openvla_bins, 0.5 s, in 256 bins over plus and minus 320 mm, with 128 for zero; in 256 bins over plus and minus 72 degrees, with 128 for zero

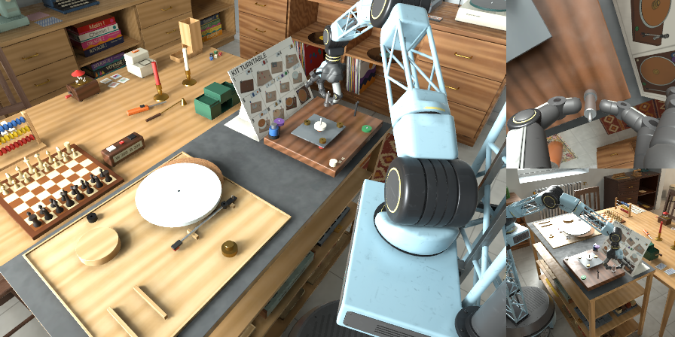R 322 -301 1538, 2 74 67, -39 -61 69, 28, tips 0 -27 158, 30 125 157, 0 24 159, -30 124 157. Base. Camera 1709, -1 -74 -67

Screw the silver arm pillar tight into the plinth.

128 128 128 126 62 68 46 128 128 128 128 128 128 128 128 128 128 128 128 128 128 128
